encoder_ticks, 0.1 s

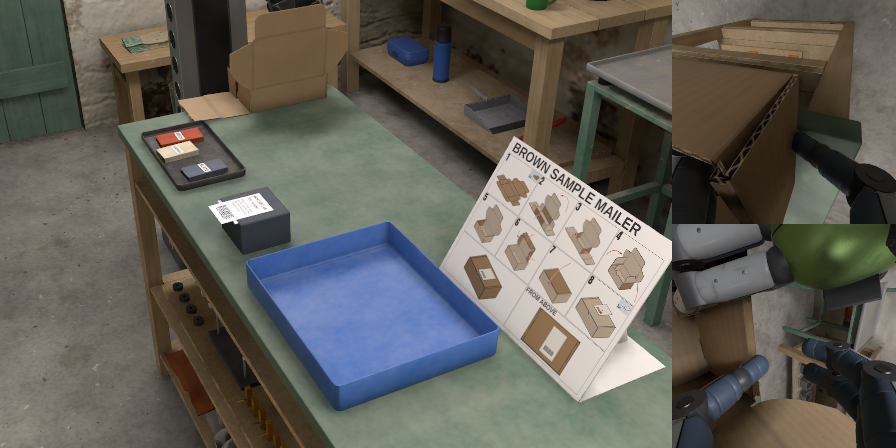R joints -25 20 77 3 -89 -67, 564 105 956, 6 72 -69, -10 69 72, 28, tips 0 -22 145, 12 23 146, -12 23 146. L joints -18 -2 94 -25 -82 -65, 511 94 872, 32 -34 -89, 9 94 -33, 15, tips 0 14 143, 12 -20 146, -12 -18 146. Torso joints 753. Base. Camera 2642 -863 1878, -76 37 -54, 44 90 0
1765,2277,2926,2083,1035,1288,28,0,-22,145,12,23,146,-12,23,146,1838,2031,3114,1763,1117,1306,15,0,14,143,12,-20,146,-12,-18,146,753,0,0,2048

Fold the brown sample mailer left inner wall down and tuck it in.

1766,2274,2921,2082,1040,1287,43,0,-38,148,12,23,146,-12,23,146,1840,2027,3123,1767,1113,1302,1,0,-6,134,12,-3,140,-12,2,137,753,0,0,2048
